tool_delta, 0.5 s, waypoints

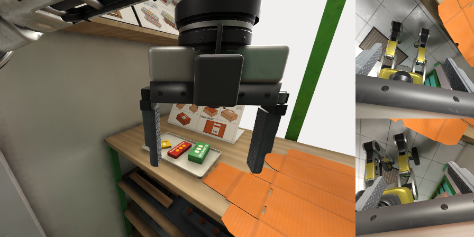R 236 181 11, 0 100 0, 99 0 -10, 110. L 32 107 145, 0 100 0, 99 0 -10, 110. Base. Head 6 21. Camera 349, 0 36 93, 100 0 0

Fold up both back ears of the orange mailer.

R500500500 L500501500 B525496326
